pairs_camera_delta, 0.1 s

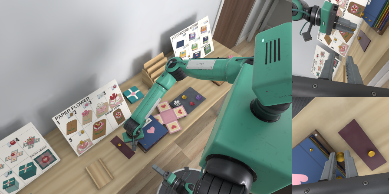R -71 270 1269, -2 58 82, -96 22 -17, 16. L 46 373 1150, -79 -49 38, 10 50 86, 23. Base. Camera 2068, 1 -59 -81

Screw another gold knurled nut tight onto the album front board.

R: position x=+7 y=-11 z=+3 rotation rx=+0.2 ry=-14.1 rz=-19.6 grip=-16 | L: position x=+0 y=+0 z=+0 | base forward=+0 left=+0 turn_left=+0.0
